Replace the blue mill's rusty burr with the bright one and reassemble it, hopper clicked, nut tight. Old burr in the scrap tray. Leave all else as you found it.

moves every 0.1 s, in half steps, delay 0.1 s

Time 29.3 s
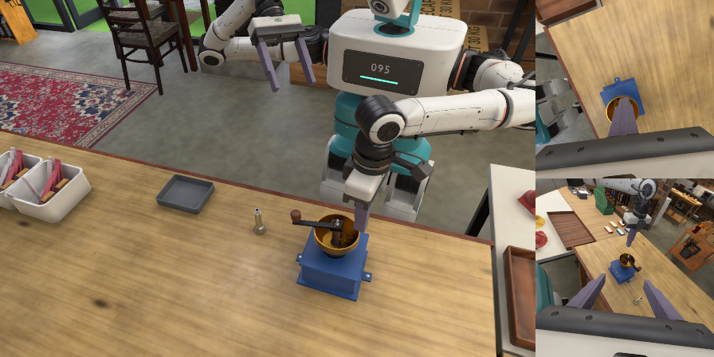C543 R511610447525563427411485457086e450619529 L540650370499600500448500414000e613592390

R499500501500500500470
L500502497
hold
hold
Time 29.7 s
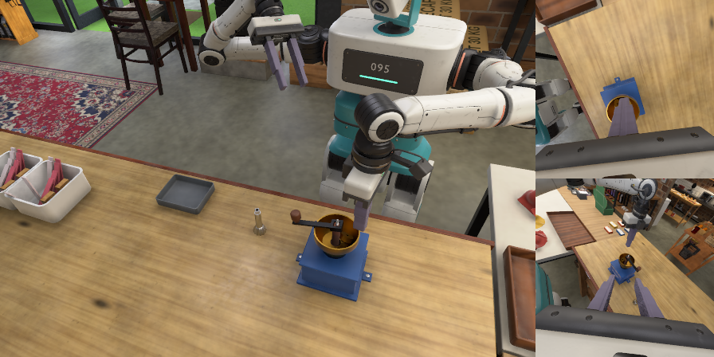C543 R511610447525563427411485457045e450619530 L540650370500600500449500414000e613592390

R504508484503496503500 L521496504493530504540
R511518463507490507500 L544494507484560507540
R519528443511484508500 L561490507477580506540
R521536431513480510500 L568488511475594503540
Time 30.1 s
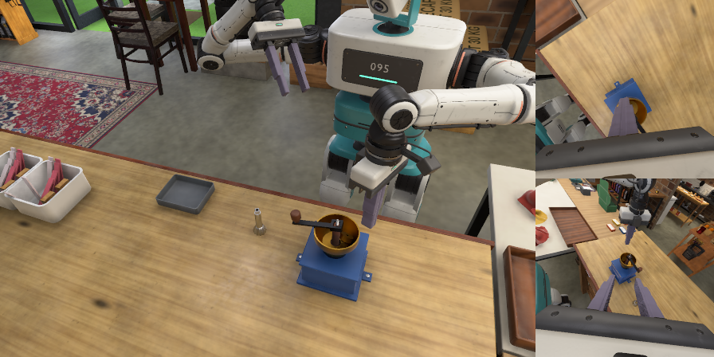C543 R513613442527566430414484451045e449619523 L547649371495600492426491434000e621591389

R521540425514478511500 L569486512470600499540
R524540422514476511500 L571488514467598496540
R522540421514476511500 L571486514466596492540
R522540421514476508500 L569486512465594488540
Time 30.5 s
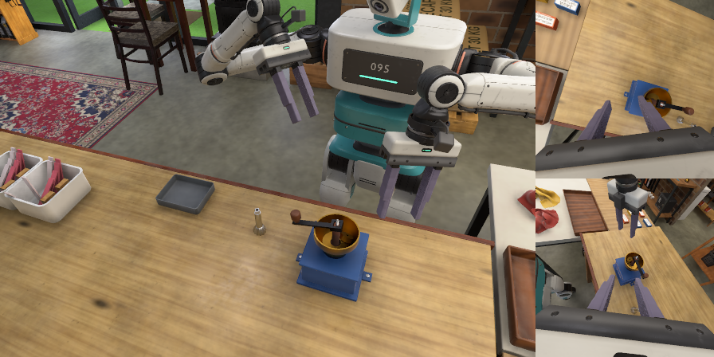C543 R517622425533576444426484435045e452621501 L562646374484596476401484504073e644592388

R522540421514476508500 L557490511467578487540e581512524
R522538421513474507500 L542494508474556489526e560506522
R521538419513474507500 L523496506486530492500
R519540421511474506500
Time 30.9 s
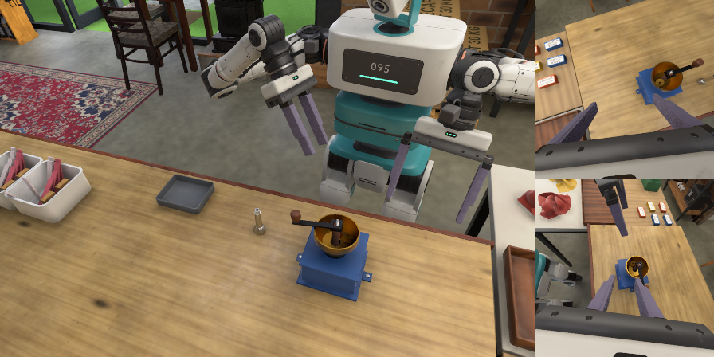C543 R523630408538584460441489420045e459622482 L573644376476590465417499555128e663595393

R521540419511474506500
R519538421511474506500
R521534425510476504500
R518530431509478503500
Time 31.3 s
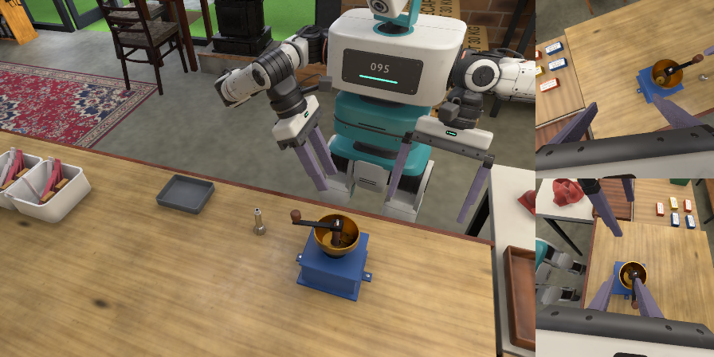C543 R527639391541588477459496409045e471619466 L574644376476590465417500556128e663595394

R512524448507482501500
R508516466503488500500
R504506482
R500500492
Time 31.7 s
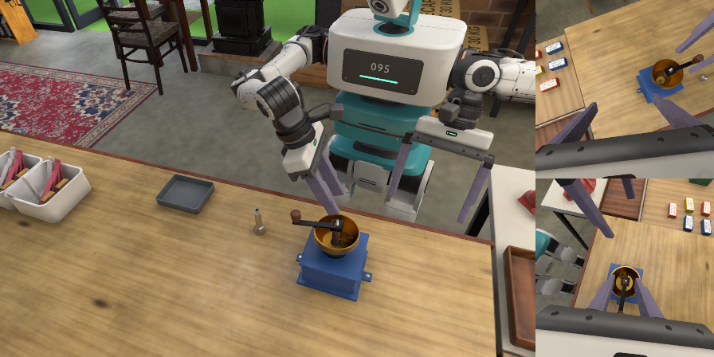C543 R530644381542590487470500405045e484616456 L574644376476591465417500556128e663595394

hold
R499500499500500500500
hold
hold
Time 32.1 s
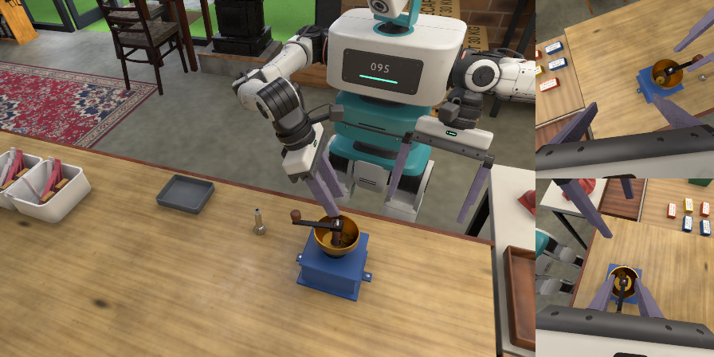C543 R530644380542590487470500405045e485615455 L574644376476591465417500556128e663595394

R501514499
R501530499500502500500
R501540499
R503542500
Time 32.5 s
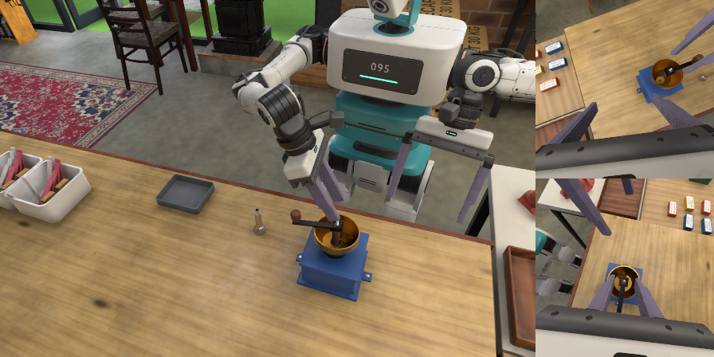C543 R530648380542590486469500405045e484617456 L574644376476591465417500556128e663595394

R504544499500502500500
R501544499
R501538499
R501528499
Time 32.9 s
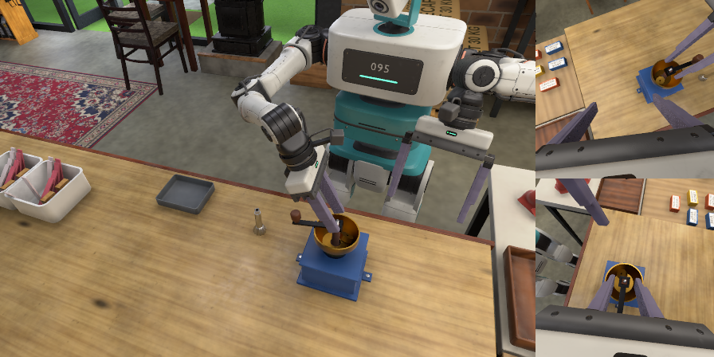C543 R531658380542590486468500405045e483623457 L574644376476591465417500556128e663595394

R501516499
hold
hold
R499498501500502500460
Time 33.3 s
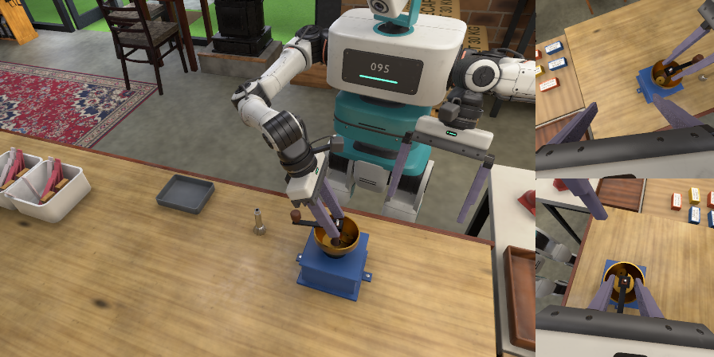C543 R531661379542590486469500405045e483625457 L574644376476591465417500556128e663595394

R500498500500502500460
R500500500500500500460
R500500500500498500465
hold
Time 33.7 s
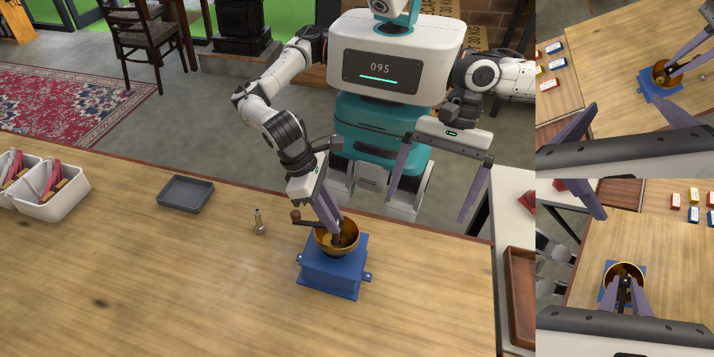C543 R531661380542590486468500405025e483625457 L574644376476591465417500556128e663595394

hold
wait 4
R500498500506500514500
R500492500509500528500
R500472500507500524500
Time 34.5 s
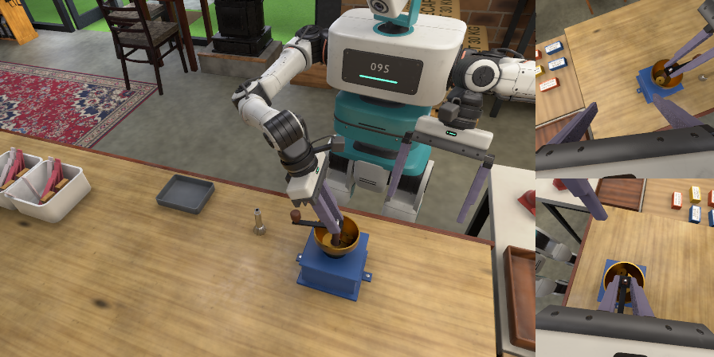C543 R531661380539591488469500405025e484623456 L573644376476591465417500556128e663595394

R499454501503502511500
R486450500501502504500
R472458497501502501500
R442474493500506500500
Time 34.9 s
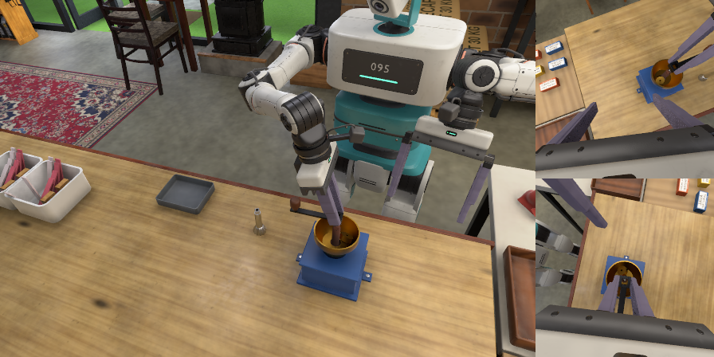C543 R530652380527596491468500405025e489614453 L574644376476591465417500556128e663595394

R415492492500510500500
R401502492500512500500
R400506491499514501500
R405520491499514501500
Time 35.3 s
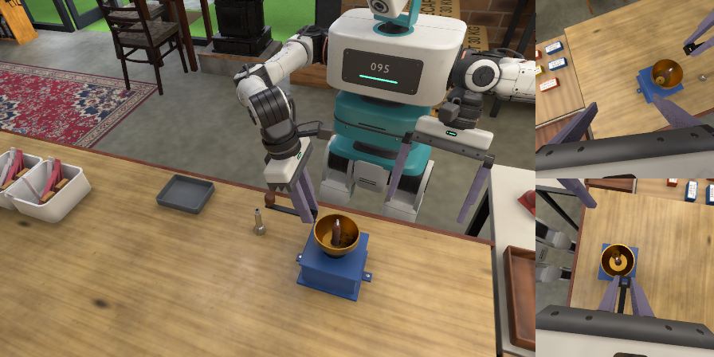C543 R513649378527596489462500408025e485611455 L573644376476591465417500556128e663595394

R414538493500512500500
R432564495501512501500
R452584495500514503500
R475594495499514501500
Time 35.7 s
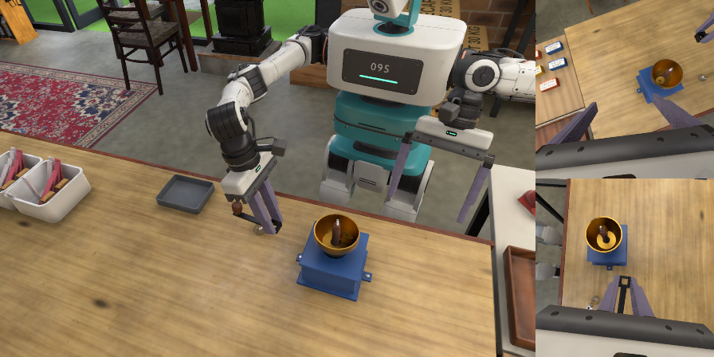C543 R495658377526596487453500412025e481614458 L574644376476591465417500556128e663595394

R490596499500512500500
R497598500500512500500
R501598499500512500500
R500592500500512500500
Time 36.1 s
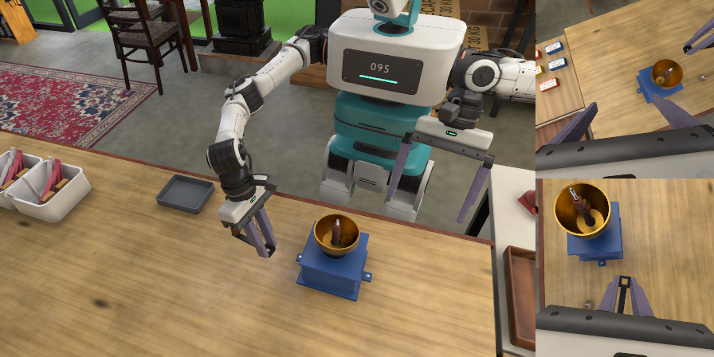C543 R491679376524596484444500417025e478625461 L574644376476591465417500556128e663595394

R500580500500510500500e504548510
R500560500499508501500
R501540499
R499528499
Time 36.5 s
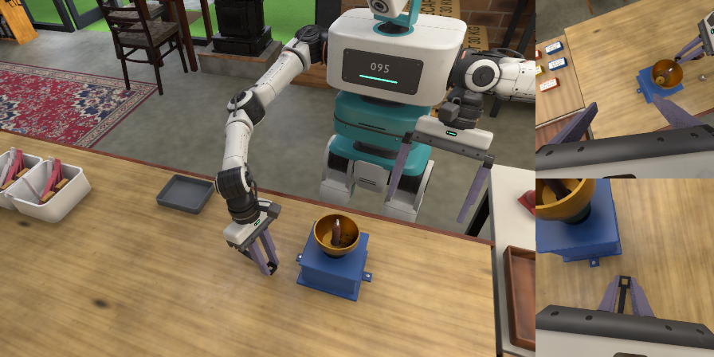C543 R491697376523596482438500421025e478635463 L574644376476591465417500556128e663595394

R500522500500500500521
R500512500
hold
hold
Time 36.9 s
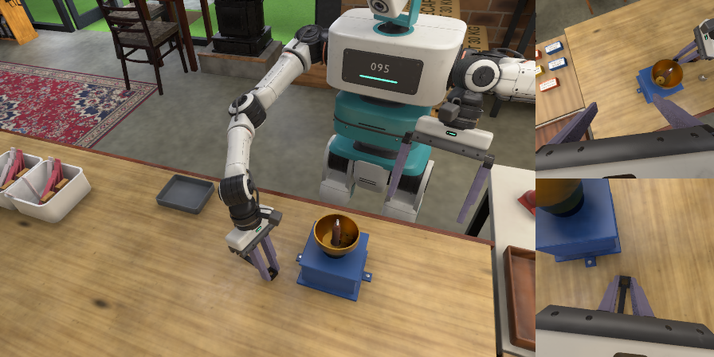C543 R491702376523596481438499422028e479637463 L574644376476591465417500556128e663595394

hold
hold
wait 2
L479506502499510496460
L453512505493522490460
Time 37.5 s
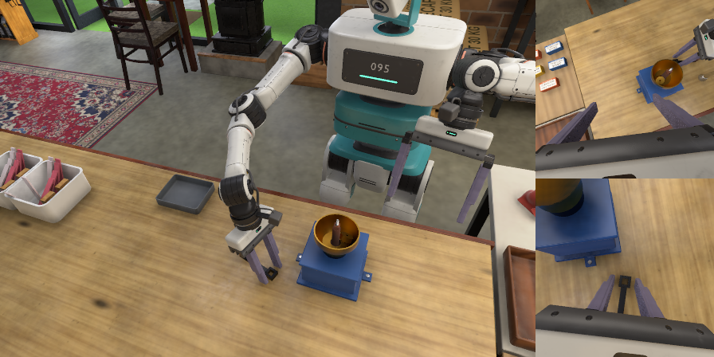C543 R491702376522596482438499422046e479637463 L573644376476591465418501557128e663595394

L428520508490532485460
L412524509489540480500
L402526508489544480460
L401528509487546482460
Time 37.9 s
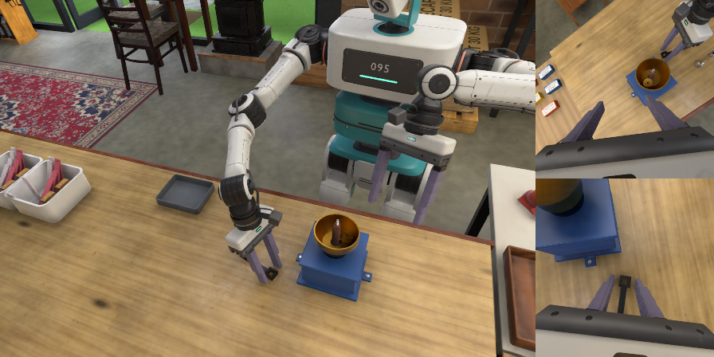C543 R491702376522596482438499422046e479637463 L556648377479591464436515576088e648593389

L402526511487544482460
L410524509487540482460e402494505
L431518508491532486460e428496508
L453510505494522492477e455500506
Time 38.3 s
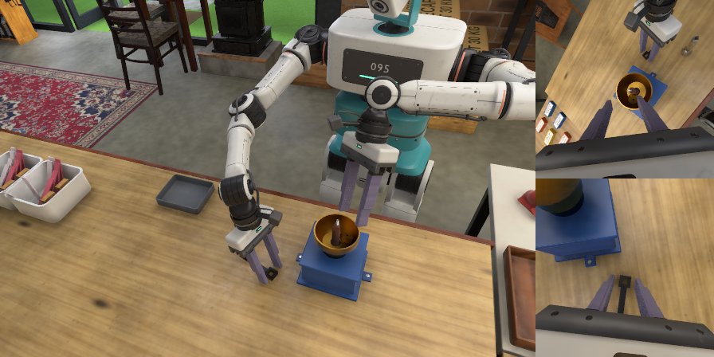C543 R491702376522596482438499422046e479637463 L536654379481591463466530589049e624592388

L477506500497512497500e480500503
L493502499
hold
hold
hold
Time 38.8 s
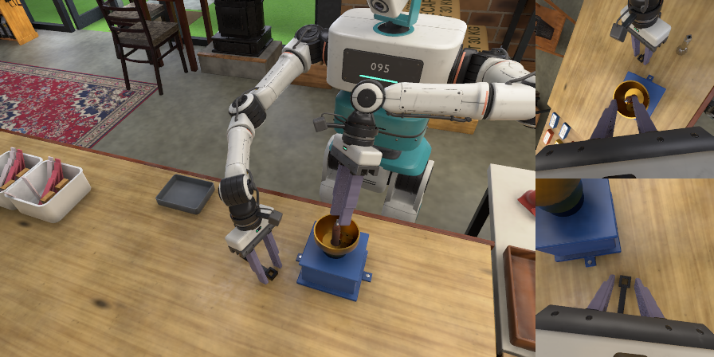C543 R491702376522596482438499422046e479637463 L532655380481591463474532591035e618592389

L500522500
L500544500
L504552499
L508550497
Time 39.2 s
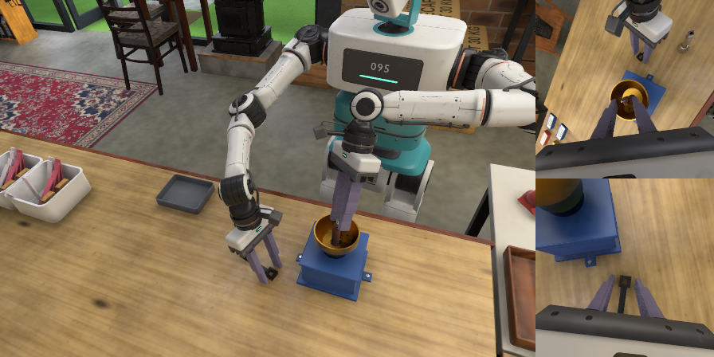C543 R491702376522596482438500422046e479637463 L532661380480591462474532591035e618594388

L511542497
L508534497
L507526496
L506520500
